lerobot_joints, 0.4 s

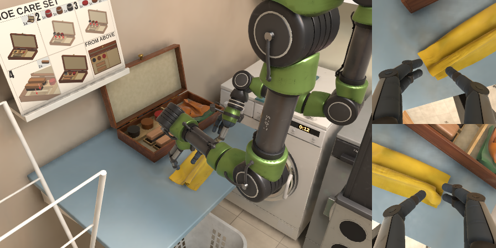R joints -6 -8 100 38 -92 52, 457 -102 964, 39 12 -91, 57 -81 14, 31, tips 0 -25 146, 12 24 147, -12 24 146. L joints -9 -3 97 37 -98 71, 447 101 965, 17 -1 -98, -46 -88 -8, 45, tips 0 32 146, 12 -30 147, -12 -30 147. Torso joints 839. Base. Camera -179 808 1815, 53 -61 -59, -75 -66 -1
{"right_j1.pos": -6.2, "right_j2.pos": -7.8, "right_j3.pos": 99.8, "right_j4.pos": 37.8, "right_j5.pos": -91.5, "right_j6.pos": 52.4, "right_grip.pos": 25, "right_thumb_x.pos": 0.0, "right_thumb_y.pos": -24.7, "right_thumb_z.pos": 145.8, "right_index_x.pos": 11.5, "right_index_y.pos": 24.0, "right_index_z.pos": 146.6, "right_middle_x.pos": -11.5, "right_middle_y.pos": 23.6, "right_middle_z.pos": 146.3, "left_j1.pos": -8.9, "left_j2.pos": -2.8, "left_j3.pos": 96.9, "left_j4.pos": 36.5, "left_j5.pos": -97.6, "left_j6.pos": 71.4, "left_grip.pos": 36, "left_thumb_x.pos": 0.0, "left_thumb_y.pos": 31.7, "left_thumb_z.pos": 145.7, "left_index_x.pos": 11.5, "left_index_y.pos": -30.4, "left_index_z.pos": 146.9, "left_middle_x.pos": -11.5, "left_middle_y.pos": -30.1, "left_middle_z.pos": 146.7, "t1.pos": 838.8, "forward.pos": 0.0, "left.pos": 0.0, "turn_left.pos": 0.0}

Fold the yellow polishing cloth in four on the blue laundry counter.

{"right_j1.pos": -6.2, "right_j2.pos": -20.5, "right_j3.pos": 104.6, "right_j4.pos": 46.4, "right_j5.pos": -68.4, "right_j6.pos": 45.1, "right_grip.pos": 25, "right_thumb_x.pos": 0.0, "right_thumb_y.pos": -24.7, "right_thumb_z.pos": 145.8, "right_index_x.pos": 11.5, "right_index_y.pos": 24.1, "right_index_z.pos": 146.5, "right_middle_x.pos": -11.5, "right_middle_y.pos": 23.2, "right_middle_z.pos": 146.2, "left_j1.pos": -9.9, "left_j2.pos": -0.3, "left_j3.pos": 94.8, "left_j4.pos": 37.6, "left_j5.pos": -89.8, "left_j6.pos": 84.4, "left_grip.pos": 36, "left_thumb_x.pos": 0.0, "left_thumb_y.pos": 31.7, "left_thumb_z.pos": 145.8, "left_index_x.pos": 11.5, "left_index_y.pos": -30.3, "left_index_z.pos": 147.0, "left_middle_x.pos": -11.5, "left_middle_y.pos": -30.3, "left_middle_z.pos": 146.9, "t1.pos": 838.8, "forward.pos": 0.0, "left.pos": 0.0, "turn_left.pos": 0.0}
